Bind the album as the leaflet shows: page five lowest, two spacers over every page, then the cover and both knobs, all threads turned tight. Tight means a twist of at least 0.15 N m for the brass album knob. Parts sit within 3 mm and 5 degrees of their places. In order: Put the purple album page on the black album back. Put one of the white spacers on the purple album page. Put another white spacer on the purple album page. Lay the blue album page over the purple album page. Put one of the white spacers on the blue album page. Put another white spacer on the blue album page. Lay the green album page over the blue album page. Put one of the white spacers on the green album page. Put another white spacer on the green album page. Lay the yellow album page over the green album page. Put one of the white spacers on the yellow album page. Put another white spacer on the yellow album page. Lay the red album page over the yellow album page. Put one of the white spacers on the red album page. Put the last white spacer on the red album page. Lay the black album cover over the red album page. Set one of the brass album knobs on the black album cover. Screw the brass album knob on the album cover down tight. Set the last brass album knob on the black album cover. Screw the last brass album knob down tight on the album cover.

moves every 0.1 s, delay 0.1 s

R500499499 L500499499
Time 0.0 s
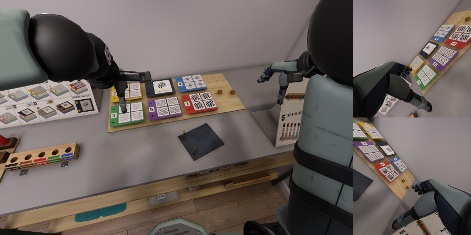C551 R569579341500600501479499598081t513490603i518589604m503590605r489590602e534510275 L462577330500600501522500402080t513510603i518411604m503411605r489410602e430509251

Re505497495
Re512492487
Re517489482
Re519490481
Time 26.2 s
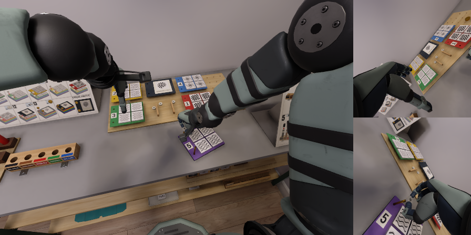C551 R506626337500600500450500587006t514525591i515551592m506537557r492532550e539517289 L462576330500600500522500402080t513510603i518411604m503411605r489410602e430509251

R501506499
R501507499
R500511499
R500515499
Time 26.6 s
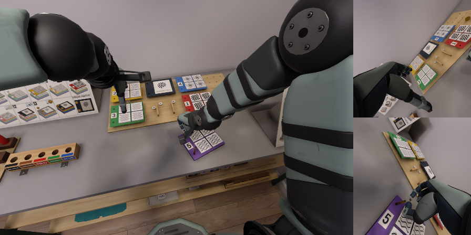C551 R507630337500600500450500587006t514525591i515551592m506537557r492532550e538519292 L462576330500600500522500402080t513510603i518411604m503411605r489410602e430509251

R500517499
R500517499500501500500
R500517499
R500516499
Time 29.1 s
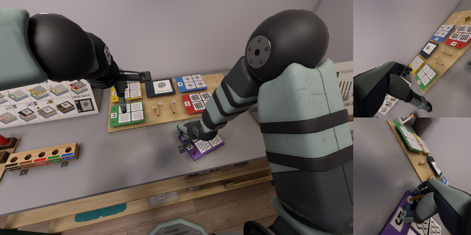C551 R507642337500600500451500587017t514520591i514562591m506537562r492534555e535528300 L462576330500600500522500402080t513510603i518411604m503411605r489410602e430509251

R500488499
R500476500i499500500
R500465500i500499500
R500462502500499500500
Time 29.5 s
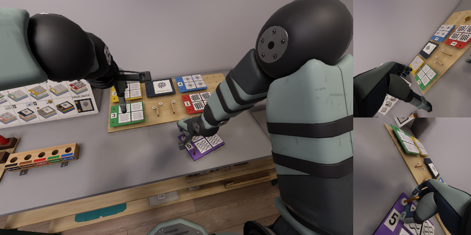C551 R507633337500600500451500587019t514518591i513562592m506537562r492534555e538521294 L462577329500600500522500402080t513510603i518411604m503411605r489410602e430509251

R496474518501497500500
R492490536501495501500
R491501544501495501500
R490506546501495501500
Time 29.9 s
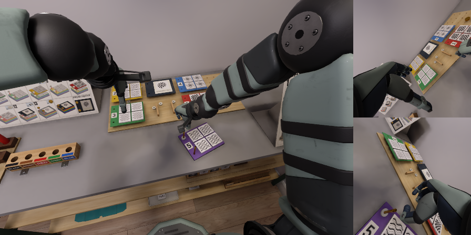C551 R503626351499600501446498584019t514518591i514562592m506537562r492534555e540522296 L462577330500600500522500402080t513510603i518411604m503411605r489410602e430509251

R490507545502494501500
R491506544502493501500
R491506544502494501500
R490507544502495501500
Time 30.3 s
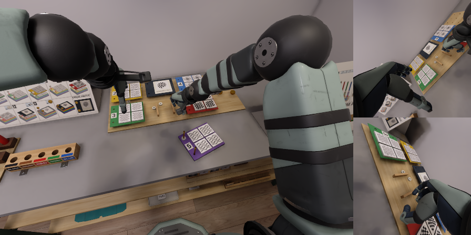C551 R499629371498600503438496578019t514518591i514562592m506537562r492534555e540534306 L462576329500600501522500402080t513510603i518411604m503411605r489410602e430509251

R491506540502495501500
R493505535502496501500
R494503528501497501500
R495502521501498501500
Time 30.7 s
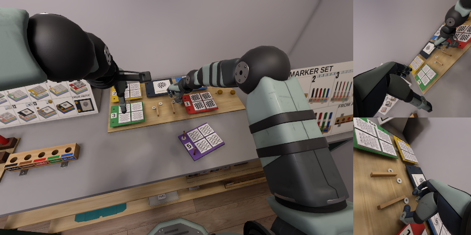C552 R495632387497600504433495574019t514518591i514562592m506537562r492534555e539548313 L462577329500600500522500402080t513510603i518411604m503411605r489410602e430509250

R498500511
hold
R500499499
hold
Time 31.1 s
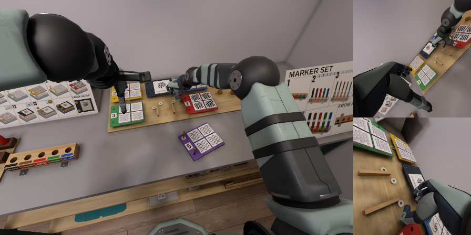C551 R495632390496600505432494573019t514518591i514562592m506537562r492534555e539551314 L462576329500600500522500402080t513510603i518411604m503411605r489410602e430509250

R500501499
R500509499
R500517498
R500518498
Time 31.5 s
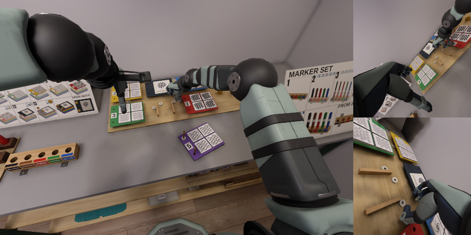C551 R495637390496600505432494574019t514518591i514562592m506537562r492534555e538554315 L462576329500600500522500402080t513510603i518411604m503411605r489410602e430509251

R500515499
R500511499
R500507499
hold
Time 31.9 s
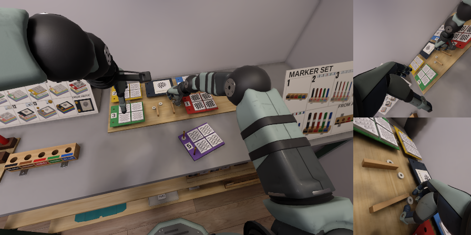C551 R494642391496600505433494574019t514518590i514562592m506537562r492534555e538558316 L462576329500600500522500402080t513510603i518411604m503411605r489410602e430509251

R500502498
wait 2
Rt501503501i501496500
Rt501507501i501492500
Rt501510501i501494500
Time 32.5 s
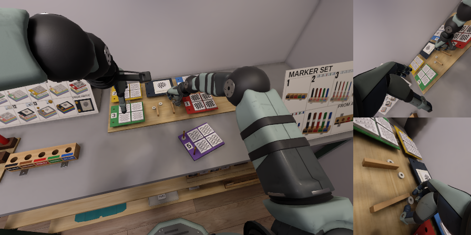C551 R494642391496600505432494574017t514518590i514560592m506537562r492534555e538558316 L462576329500600500522500402080t513510603i518411604m503411605r489410602e430509251

Rt501508500i501494499
Rt500499500i500498499
Rt500497499i501496498m500500499r500500498
Rt500498500m500500497
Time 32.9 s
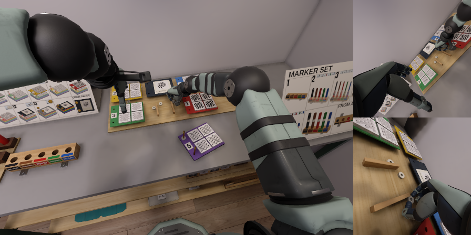C551 R494642391496600505432494573007t514525590i515553591m506537562r492534555e538558316 L462577329500600500522500402080t513510603i518411604m503411605r489410602e430509251

Rt501500500i500496499r500500497
Ri500497500m500500497
Rt500502500i500497500m500500497r500500498
Rt500502500i500496499r500500498
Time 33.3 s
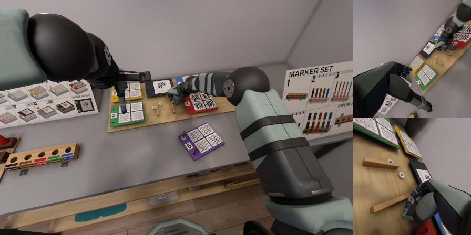C551 R494642390496600505432494573006t514525589i515551591m506537558r492534552e538558316 L462576329500600500522500402080t513510603i518411604m503411605r489410602e430509251

Rt500502500m500500497r500500498
Ri501495499r500500498
Rr500499499
hold
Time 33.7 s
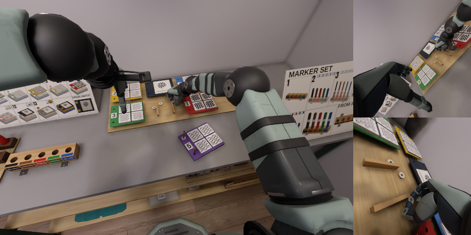C551 R494642391496600505432494573006t514525590i515551591m506537555r492534550e538558316 L462576329500600500522500402080t513510603i518411604m503411605r489410602e430509251

Ri500497499r500499499
Rr500499499
hold
Rr500499500
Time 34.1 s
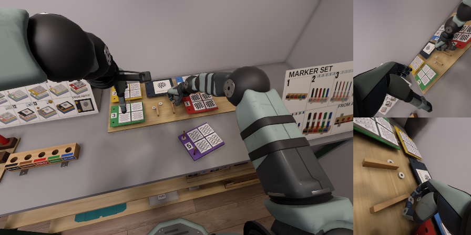C551 R494642391496600505432494573006t514525590i515551592m506537555r492532549e538558316 L462576329500600500522500402080t513510603i518411604m503411605r489410602e430509251

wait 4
R501497498
R501493499
R500486500
R500481498
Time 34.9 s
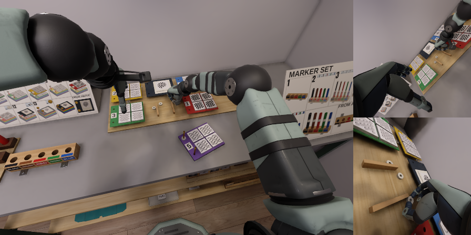C552 R494639390496600505433494574006t514525590i515551592m506537555r492532549e538556315 L462577329500600500522500402080t513510603i518411604m503411605r489410602e430509250

R501476491500498500500
R504476483500497500500
R509481470500495500500i500498499
R513488458500494499500
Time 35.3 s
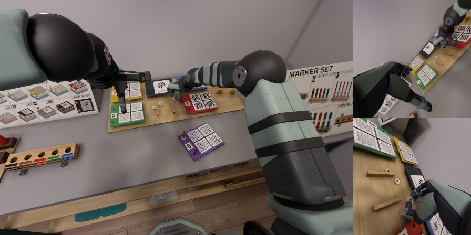C552 R497630383496600505429494570006t514525590i515551592m506537555r492532549e541544311 L462576329500600500522500402080t513510603i518411604m503411605r489410602e430509250

R514492453499493499500
R514492451499492499500
R515493452499492499500
R515494452499491499500
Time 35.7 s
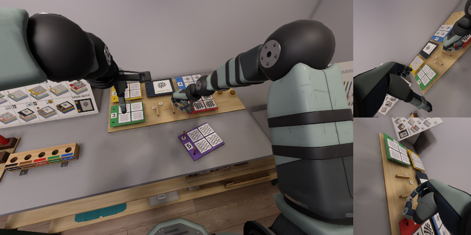C551 R504627360497600504421495560006t514526590i515551592m506537555r492532549e545530303 L462576329500600500522500402080t513510603i518411604m503411605r489410602e430509251

R514495451499491499500
R514496451499492499500
R514497451499492499500
R515498453499492499500
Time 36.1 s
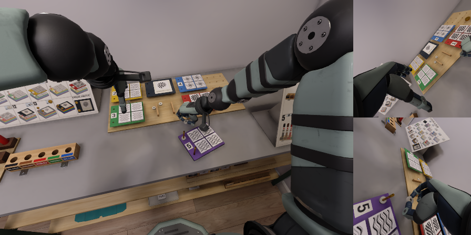C551 R510626341498600503414497551006t514526590i515551592m506537555r492532549e551521295 L462576329500600500522500402080t513510603i518411604m503411605r489410602e430509251

R513499456499493499500
R512500461499494499500
R509499469499495499500
R506499477
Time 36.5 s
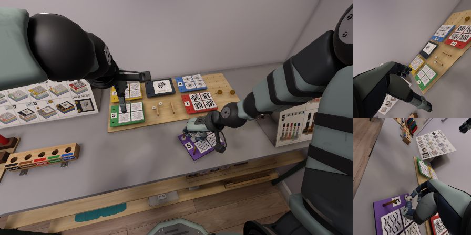C551 R515625324499600502410499543006t514526590i515551592m506537555r492532549e555516290 L462576330500600500522500402080t513510603i518411604m503411605r489410602e430509251

R504500486499499500500
hold
hold
hold
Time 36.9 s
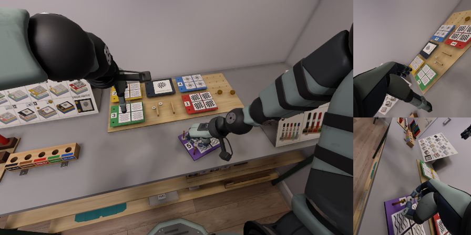C551 R516626321499600501409499542006t514526590i515551592m506537555r492532549e556516289 L462576330500600500522500402080t513510603i518411604m503411605r489410602e430509251

hold
R499500497500500499500
R498501495
R499503496499500499500
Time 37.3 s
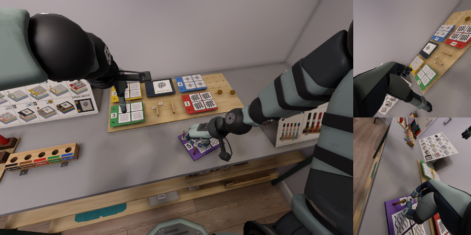C551 R516626320500600501409500542006t514526590i515551592m506537555r492532549e556516289 L462577330500600500522500402080t513510603i518411604m503411605r489410602e430509251

R500505498
R500506499
R500507499
R500511499
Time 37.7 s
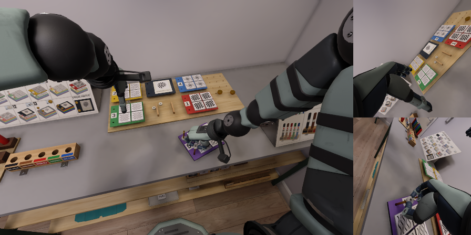C551 R516630320501600500409501542006t514526590i515551592m506537555r492532549e555517291 L462576330500600500522500402080t513510603i518411604m503411605r489410602e430509251

R500515499
R500517499
R500517499
R500517499
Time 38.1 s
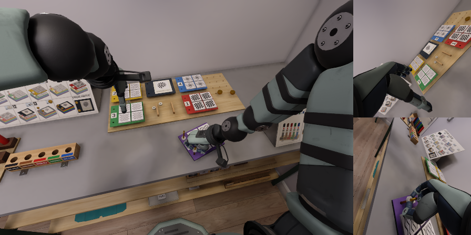C551 R516636320501600500409501542006t514526590i515551592m506537555r492532549e555523298 L462577330500600500522500402080t513510603i518411604m503411605r489410602e430509251

R500516499
R500512499
R500507499
R500503499501500500500
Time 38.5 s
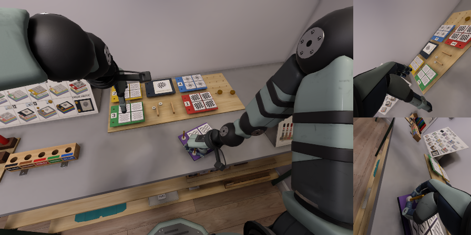C551 R516642320501600500409501542006t514526590i515551592m506537555r492532549e555528302 L462577329500600500522500402080t513510603i518411604m503411605r489410602e430509251

hold
hold
Ri500498499
Rt500501500i500499500
Rt500499500i500501500
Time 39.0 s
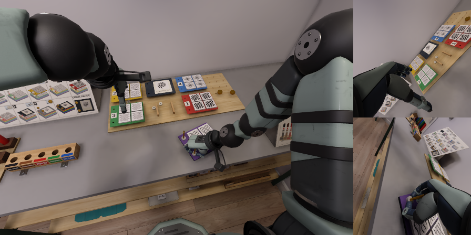C551 R516642320501600501409500542006t514526590i515551592m506537555r492532549e555529303 L462576329500600500522500402080t513510603i518411604m503411605r489410602e430509251

hold
Rt500499500i500501500
Rt500498500i500501500
Rt500497500i500503500
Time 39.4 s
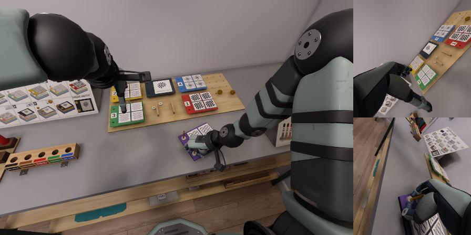C551 R516642320501600501409500542008t514524590i515553592m506537555r492532549e555529303 L462576330500600500522500402080t513510603i518411604m503411605r489410602e430509251

Rt499495500i499506499m500500502r500500502
Rt500497500m500500505r500501504
Rm500500505r500502505
Rm500500505
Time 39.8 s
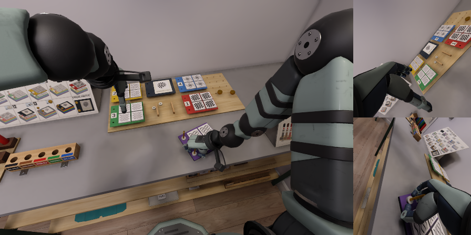C551 R516642320501600501409500542015t514520590i514558591m506536558r492532552e555529303 L462576330500600500522500402080t513510603i518411604m503411605r489410602e430509251

Rr500501502
Rr500500501
Rr500500501
hold
R499497499t500498500i500502500
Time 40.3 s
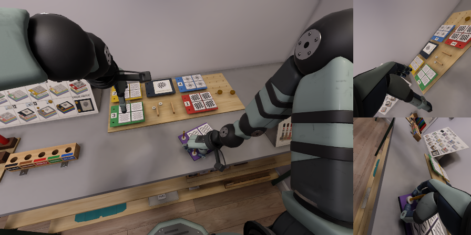C551 R516642320501600501409500542015t514520590i514559591m506537562r492534555e555529303 L462576330500600500522500402080t513510603i518411604m503411605r489410602e430509251

R499487499t499495500i499505500
R500475499
R500467499
R500464498i500501500
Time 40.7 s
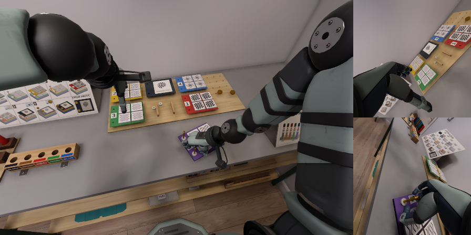C551 R516633320501600501409500542022t513515590i513563591m506537562r492534555e555520295 L462577329500600500522500402080t513510603i518411604m503411605r489410602e430509251

R500468499
R500476499
R500487500
R500496500
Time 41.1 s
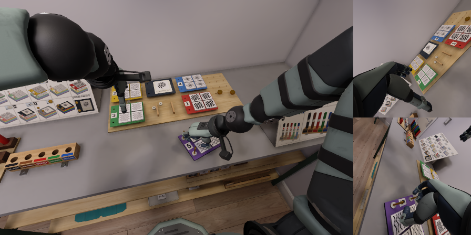C551 R516622320501600501409500542023t513515590i514564591m506537562r492534555e556513285 L462576330500600500522500402080t513510603i518411604m503411605r489410602e430509251

hold
hold
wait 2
R499499498
hold
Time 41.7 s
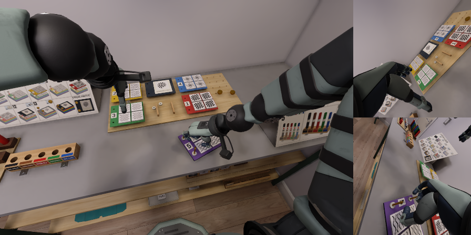C551 R516622320501600501409500542023t513515590i514564591m506537562r492534555e556513285 L462577330500600500522500402080t513510603i518411604m503411605r489410602e430509251

hold
hold
R500497499 L500497499
R500491499e501493502 L500491499e500492501
R500484499e500485503 L500484498e500483502
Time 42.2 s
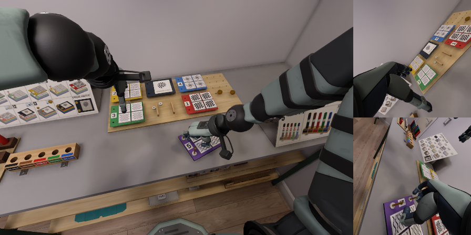C551 R516622320501600501409500542023t513515590i514564591m506537562r492534555e556512284 L462576330500600500522500402080t513510603i518411604m503411605r489410602e430508251

R499478499e500480501 L500478498e500479501
R500474499e500478497 L500474499e501479499
R500475499e500478498 L500475499e501479500
R500478499e499480500 L500478498e500480501
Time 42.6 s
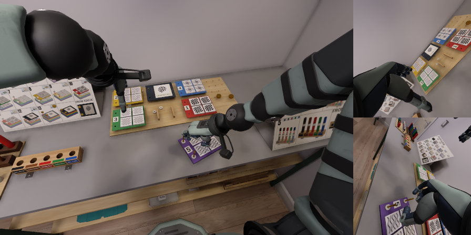C551 R516620320501600501409500542023t513515590i514564591m506537562r492534555e556511283 L462575330500600501522501402080t513510603i518411604m503411605r489410602e430508250

R500481499e499481502 L500481499e500481502
R500481499e500482503 L499482499e500481502
R500484499e500483506 L499485499e499481503
R500492499e499490507 L500491499e499488504
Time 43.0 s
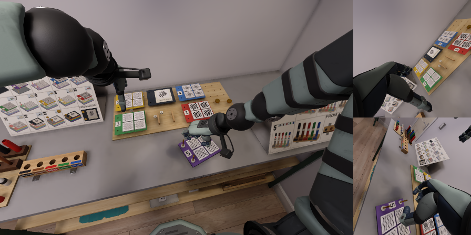C551 R516621320501600501409500542023t513515590i514564591m506537562r492534555e556511284 L462575329500600500522500402080t513510603i518411604m503411605r489410602e430508251

hold
hold
hold
hold
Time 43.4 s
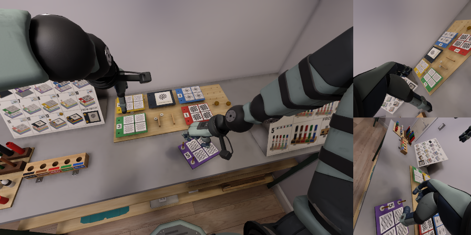C551 R516622320501600501409500542023t513515590i514564591m506537562r492534555e556513285 L462577330500600500522500402080t513510603i518411604m503411605r489410602e430509251

hold
B501499506
B505496521
B509493539
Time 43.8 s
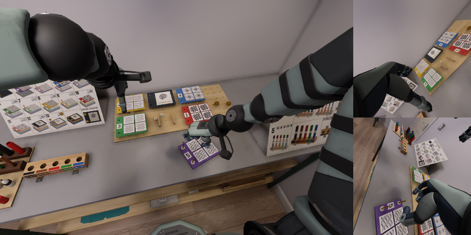C551 R516622320501600501409500542023t513515590i514564591m506537562r492534555e555513287 L462576330500600501522500402080t513510603i518411604m503411605r489410602e429509251

B512490552
B513489560
R500499499 B514488562
B513489557
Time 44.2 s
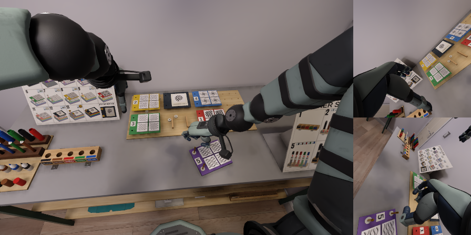C551 R516622320501600501409500542023t513515590i514564591m506537562r492534555e555513287 L462577330500600500522500402080t513510603i518411604m503411605r489410602e429509250

B511491547
B507495532
B503498514
L499499497
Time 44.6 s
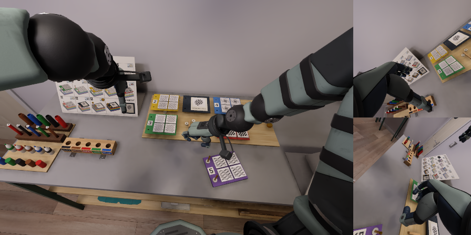C552 R516622319501600501409500542023t513515590i514564591m506537562r492534555e556513284 L462577329500600500522500402080t513510603i518411604m503411605r489410602e430509250

hold
hold
hold
hold
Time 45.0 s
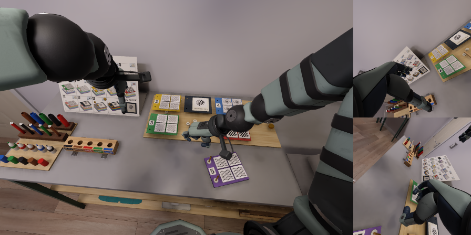C551 R516622320501600501409500542023t513515590i514564591m506537562r492534555e556513285 L462576330500600501522501402080t513510603i518411604m503411605r489410602e430509251

hold
hold
hold
R507502508500503500500
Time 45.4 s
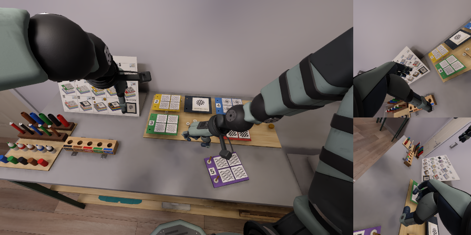C551 R516622320501600501409500542023t513515590i514564591m506537562r492534555e556513285 L462577329500600500522500402080t513510603i518411604m503411605r489410602e430509251

R515506519500507500500
R521509527500511500500 L500500500
R525510532500513500500
R527510534501515500500
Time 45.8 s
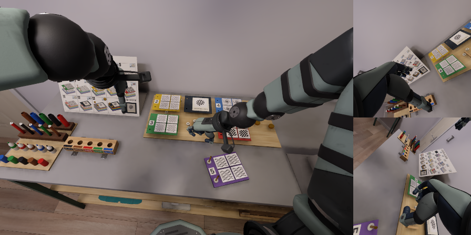C551 R523625329501600500415500553023t513515590i514564591m506537562r492534555e560517290 L462577330500600500522500402080t513510603i518411604m503411605r489410602e430509251

R527510535501517500500
R526510534500517500500
R526510534500517500500
R526510533501517500500
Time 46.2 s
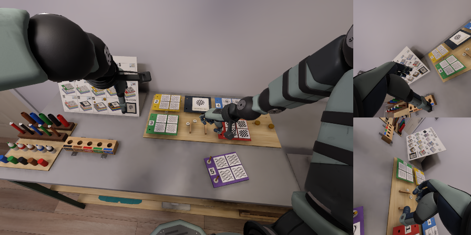C551 R535630345500600500431500573023t513515590i514564591m506537562r492534555e563523296 L462577330500600500522500402080t513510603i518411604m503411605r489410602e429509251

R526510533501517500500
R525510533500517500500
R525510532500517500500
R525509532501517499500
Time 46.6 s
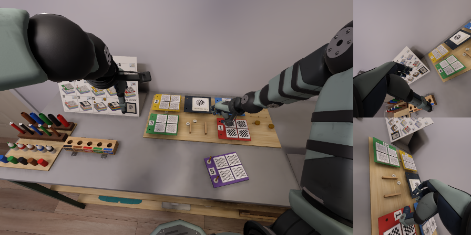C551 R546635361499600500453500588023t513515590i514564591m506537562r492534555e565530302 L462577329500600500522500402080t513510603i518411604m503411605r489410602e429509251

R525509532501517499500
R525510533501517500500
R526510534501517500500
R527510535500517500500
